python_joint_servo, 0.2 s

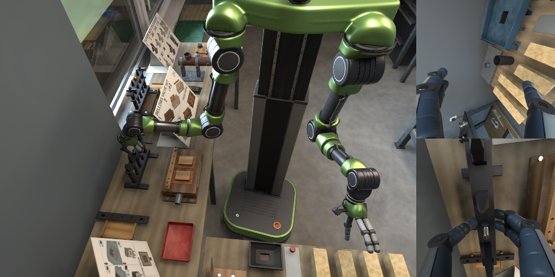R joints 64 5 106 -11 -74 -165, 269 -650 154, -2 2 -100, -17 98 3, 25, tips 0 -22 145, 12 21 147, -12 21 146. L joints 21 -15 131 4 -100 3, 470 357 225, 78 28 -56, -50 -27 -83, 126, tips 0 75 145, 12 -74 147, -12 -74 147. Torso joints 722. Base. Camera 915 0 1214, -60 -23 -77, -29 96 -6
right.servo_j([1.115, 0.091, 1.842, -0.191, -1.286, -2.871])
right.gripper.move(0.025)
right.move_thumb(0.000, -0.022, 0.145)
right.move_index(0.012, 0.021, 0.147)
right.move_middle(-0.012, 0.021, 0.146)
left.servo_j([0.362, -0.254, 2.282, 0.061, -1.747, 0.057])
left.gripper.move(0.126)
left.move_thumb(0.000, 0.075, 0.145)
left.move_index(0.012, -0.074, 0.147)
left.move_middle(-0.012, -0.074, 0.147)
torso.move(0.722)
base.move(0.000, 0.000, 0.000)

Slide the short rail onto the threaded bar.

right.servo_j([1.116, 0.079, 1.796, -0.190, -1.227, -2.867])
right.gripper.move(0.011)
right.move_thumb(0.000, 0.009, 0.130)
right.move_index(0.012, -0.008, 0.134)
right.move_middle(-0.012, -0.008, 0.133)
left.servo_j([0.363, -0.254, 2.281, 0.062, -1.746, 0.056])
